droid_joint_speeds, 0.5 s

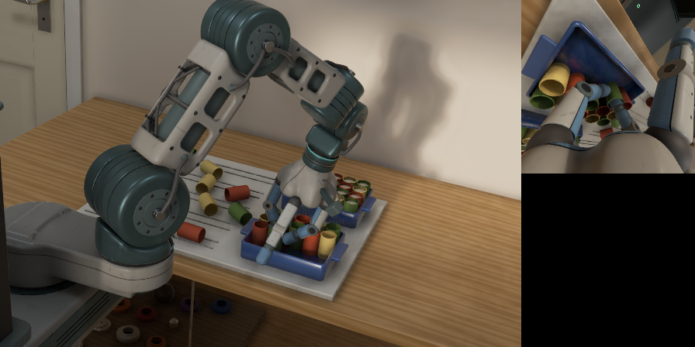R joints 88 -56 30 103 -22 54 -104, 410 -281 58, -2 27 -96, 1 96 27, 0, tips 0 -8 158, 119 0 143, 0 11 157, -115 0 145. Torso joints 535. Base. Camera -736 -620 764, 85 29 -44, 37 -93 9

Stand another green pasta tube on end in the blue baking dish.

[-0.03, 0.17, 0.11, -0.10, -0.24, 0.07, 0.06, 0.95, 0.000, -0.011, 0.003, 0.000, 0.000, 0.000, 0.000, 0.014, 0.003, 0.000, 0.000, 0.000, 0.000, 0.000, 0.000, 0.000]
